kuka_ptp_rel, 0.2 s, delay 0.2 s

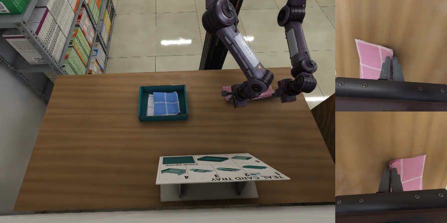R joints 68 9 -113 49 -70 15 46, 452 -109 32, -34 2 -94, -94 5 34, 3. L joints 18 -6 -5 62 -14 -101 -72, 463 129 32, -34 2 -94, 94 -6 -34, 3. Torso joints 879. Base. Camera 907 -510 871, -47 5 -88, 15 99 -2

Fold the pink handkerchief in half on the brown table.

R: PTP_REL {A1 -0.24, A2 -0.52, A3 -0.31, A4 -1.11, A5 0.11, A6 0.42, A7 -0.44}
R: GRIP(4.7)
L: PTP_REL {A1 0.43, A2 -0.01, A3 0.02, A4 -0.81, A5 0.06, A6 0.25, A7 -0.04}
L: GRIP(4.2)
